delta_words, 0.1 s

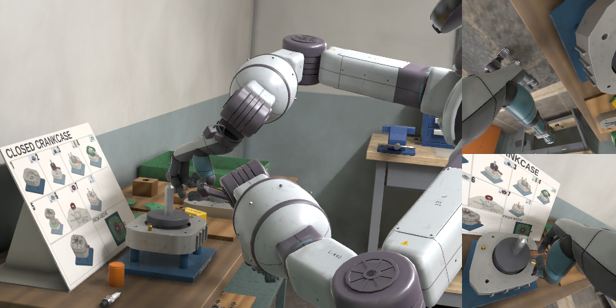R -70 385 1590, -6 100 5, -73 -8 68, 0, tips 24 44 133, 27 73 135, 9 54 93. L 105 445 1529, 27 16 95, -13 -97 20, 119, tips 21 14 152, 30 -130 154, 6 -130 154. Base. Camera 1380, 1 17 99, 100 -7 0

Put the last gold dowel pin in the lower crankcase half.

R down 5 open 1t500500500i500500500m500500500 Lt500500500i500500500m500500500 B500500500
